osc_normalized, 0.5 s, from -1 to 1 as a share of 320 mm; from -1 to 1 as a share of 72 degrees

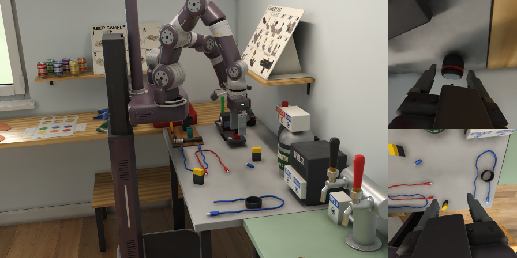R 291 -366 233, 0 0 -100, 12 -99 0, 70. L 542 348 51, 49 -29 -82, 51 86 0, 76. Base. Camera -116 -1921 766, 14 94 -31, 99 -17 -4

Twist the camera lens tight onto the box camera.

[0.000, 0.000, 0.000, 0.000, 0.000, 0.000, -0.49, 0.013, -0.008, -0.055, 0.002, 0.003, 0.000, -0.34, 0.000, 0.000, 0.000]
